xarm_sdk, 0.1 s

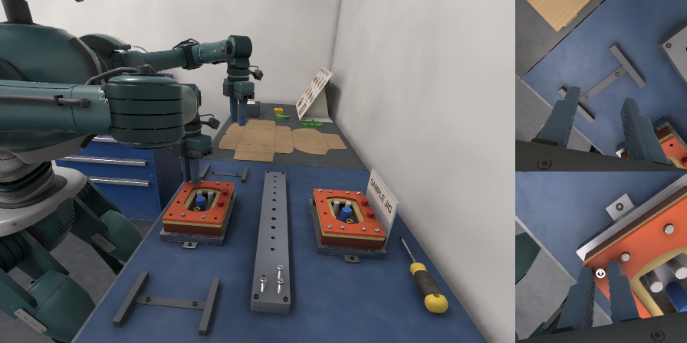R 312 73 871, 0 0 -100, 92 -39 0, 15. L 407 284 976, 0 0 -100, 60 -80 0, 42. Base. Camera 519 -551 1202, -5 90 -43, 100 7 4
right.set_servo_cartesian([312.0, 72.7, 870.5, -179.8, 0.0, 67.0])
right.set_gripper_position(116)
left.set_servo_cartesian([407.0, 284.1, 976.4, -179.9, 0.1, 36.8])
left.set_gripper_position(322)
base.move(0.0, 0.0, 0.0)

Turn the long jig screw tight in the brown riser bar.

right.set_servo_cartesian([312.0, 72.7, 870.3, -179.8, 0.1, 66.9])
right.set_gripper_position(0)
base.move(0.1, -0.1, 0.0)
